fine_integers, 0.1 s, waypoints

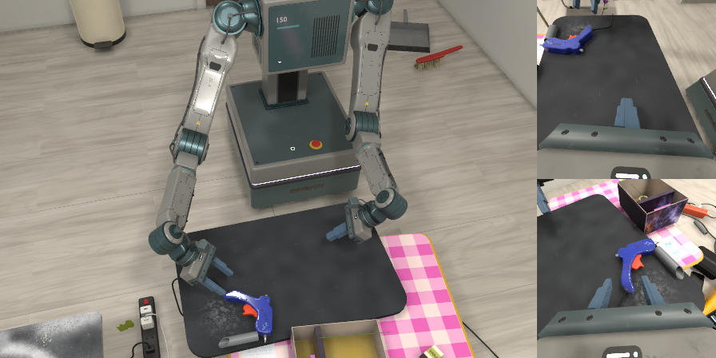R 759 -404 384, 35 62 -70, 87 -49 0, 52. L 682 -71 382, -15 -69 -70, -98 22 0, 0. Camera 1501 -468 1619, -65 16 -74, 24 97 0
75877,-40401,38415,-22344,-13036,-9312,5180,68206,-7087,38158,15283,-19129,6417,0

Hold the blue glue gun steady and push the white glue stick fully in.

76242,-39418,35345,-22342,-12993,-9508,5180,68212,-7153,38172,15283,-19128,6412,0
